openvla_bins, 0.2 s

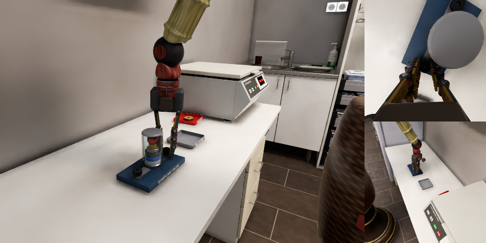R -49 76 701, -4 94 33, -100 -5 1, 23. Base. Camera 1112, 2 -94 -34

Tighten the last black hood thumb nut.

128 128 128 125 215 156 35 128 128 128
